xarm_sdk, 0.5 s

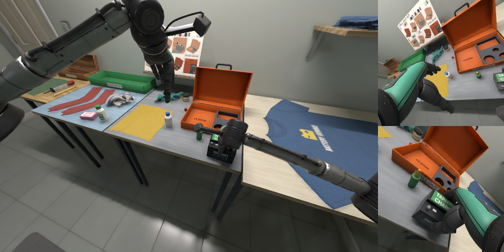R 516 -150 861, 7 -3 -100, 94 -33 8, 64, tips 17 8 125, 20 87 125, 4 87 125, -13 87 122, -28 90 109. L 555 54 1096, 0 0 -100, -100 0 0, 96, tips 15 12 123, 21 -106 124, 4 -106 125, -13 -107 122, -28 -104 102. Base. Head -1 32. Camera 169 -2 1278, 75 -2 -66, -2 -100 0
right.set_servo_cartesian([515.7, -150.1, 860.7, 175.5, 0.0, 70.4])
right.set_gripper_position(566)
right.move_thumb(17.5, 7.9, 124.7)
right.move_index(20.4, 87.0, 125.5)
right.move_middle(3.9, 86.8, 125.1)
right.move_ring(-12.8, 86.6, 121.7)
right.move_little(-27.6, 90.0, 108.7)
left.set_servo_cartesian([555.1, 54.2, 1095.6, 179.9, 0.1, -89.9])
left.set_gripper_position(850)
left.move_thumb(15.1, 12.0, 123.1)
left.move_index(21.1, -105.7, 124.2)
left.move_middle(4.0, -106.2, 125.3)
left.move_ring(-12.5, -106.9, 121.5)
left.move_little(-28.1, -104.4, 102.2)
base.move(0.0, 0.0, 0.0)
head.move(-1.1, 32.0)

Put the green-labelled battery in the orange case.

right.set_servo_cartesian([563.5, -167.2, 943.1, 173.8, -1.0, 70.9])
right.set_gripper_position(438)
right.move_thumb(18.1, 48.1, 115.7)
right.move_index(20.0, 64.7, 123.5)
right.move_middle(4.7, 73.8, 123.1)
right.move_ring(-11.8, 80.6, 121.7)
right.move_little(-27.5, 86.2, 110.0)
left.set_servo_cartesian([554.4, 54.3, 1096.1, 180.0, 0.0, -89.9])
base.move(-0.1, 0.0, 0.0)
